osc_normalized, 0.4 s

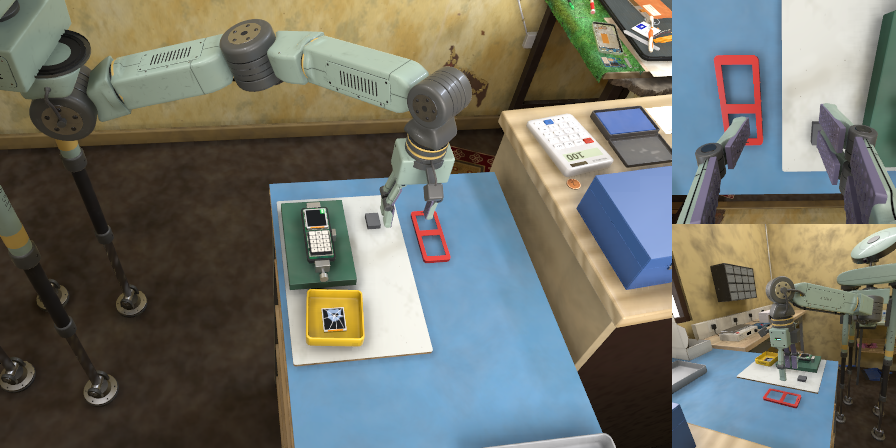R 861 -144 75, -1 -1 -100, -98 -22 1, 62. Camera 738 -823 853, 0 63 -78, 99 9 7

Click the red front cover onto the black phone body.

[0.243, 0.029, -0.150, 0.000, 0.000, 0.000, -0.04]
